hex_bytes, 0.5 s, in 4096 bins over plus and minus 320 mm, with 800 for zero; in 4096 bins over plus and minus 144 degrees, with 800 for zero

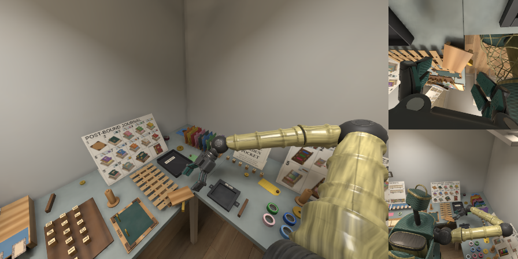R -20 537 427, -63 68 -37, 46 -5 -88, 95. Base. Head -29 30. Camera 634, 0 50 87, 100 0 0

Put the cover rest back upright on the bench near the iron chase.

88B7F59347BC7EE81726E800800800800800
